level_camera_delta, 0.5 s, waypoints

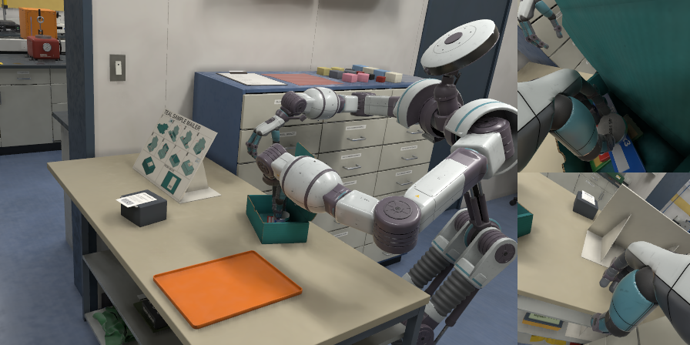R 76 620 1975, -6 100 -3, -92 -6 -40, 50, tips 21 23 153, 30 93 155, 6 94 154. L 135 693 1570, 8 100 -1, -5 -1 -100, 32, tips 21 -33 152, 34 -89 154, 8 -81 152. Base. Camera 759, 3 33 94, 100 -9 0

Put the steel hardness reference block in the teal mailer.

R499500500500500500499t500500500i500499500 L500502499501500499539t500522500i499485500m502477502 B500500500
